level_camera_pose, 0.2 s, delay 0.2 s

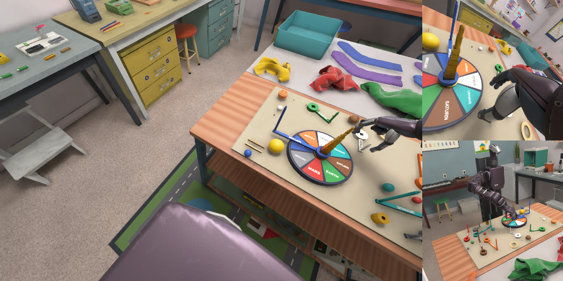R 481 417 267, -11 99 -2, -25 -1 97, 56, tips 13 5 104, 20 73 106, 6 74 105, -9 34 55, -18 33 50. Base. Camera 520, 0 85 53, 100 0 0
R620604317489599498475499597056t500500500i500500500m500500500r500500500l500500500 B500500500

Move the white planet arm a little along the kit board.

R621605317489599498475499597056 B566438555
